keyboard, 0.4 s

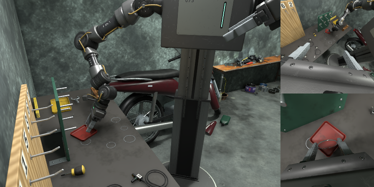R -271 606 897, -52 84 -16, -29 0 96, 64. L 245 85 564, -69 62 37, 46 -2 89, 110. Camera 652, 0 42 91, 100 0 0

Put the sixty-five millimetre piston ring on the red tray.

R> a18 f13 s6 x2
